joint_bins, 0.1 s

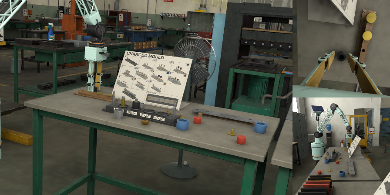R joints 22 36 114 0 30 -112, 669 -254 39, 0 0 -100, -100 0 0, 61. Torso joints 83. Base. Camera -1049 -1403 481, 88 41 -23, 44 -90 8

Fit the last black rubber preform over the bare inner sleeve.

128 128 128 128 128 128 88 128 128 128 128
